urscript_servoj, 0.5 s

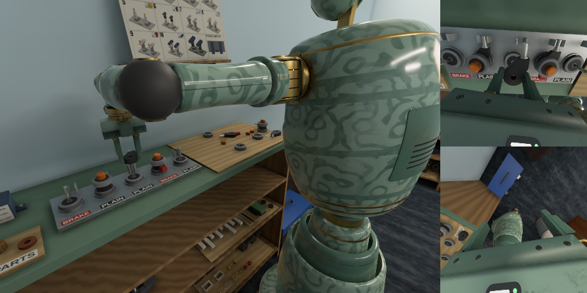R joints 137 79 -113 121 -119 119 -157, 409 -377 178, 0 0 -100, -38 -93 0, 110. L joints 93 107 -83 106 125 -106 36, 321 585 99, -1 0 -100, 7 -100 0, 38. Torso joints 232. Base. Camera -303 610 371, 81 -43 -40, -47 -88 -2
servoj([2.3988, 1.3821, -1.9721, 2.1089, -2.0770, 2.0754, -2.7436]) # right
rq_move(0) # right
servoj([1.6221, 1.8676, -1.4546, 1.8417, 2.1887, -1.8473, 0.6318]) # left
rq_move(166) # left
set_torso([0.232])
set_base([0.000, 0.000, 0.0000])

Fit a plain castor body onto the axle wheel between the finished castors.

servoj([1.6234, 1.8653, -1.4702, 1.8339, 2.1713, -1.8191, 0.6099]) # left
rq_move(189) # left
set_base([0.000, 0.000, 0.0004])
